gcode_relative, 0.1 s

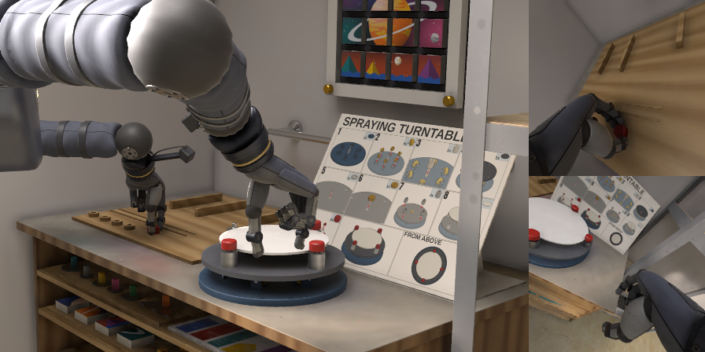R 429 -215 151, 0 0 -100, 97 25 0, 36, tips 15 12 124, 15 81 125, 6 43 75, -10 40 66, -22 39 59. L 405 438 23, 0 0 -100, -43 -90 0, 21, tips 15 -27 125, 24 -62 126, 6 -64 125, -10 -40 66, -22 -39 60. Base. Camera 5 -1280 461, 35 92 -18, 94 -35 1

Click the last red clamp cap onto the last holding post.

T1 G91 G1 X0.0 Y0.0 Z0.0 A0.0 B0.0 C0.0 S35.8
T2 G91 G1 X0.0 Y0.0 Z0.0 A0.0 B0.0 C0.0 S6.0
T2 M100 (thumb) -0.1 -3.3 -0.7
T2 M100 (index) -0.7 1.2 -0.6
T2 M100 (middle) 0.0 -4.3 -0.8
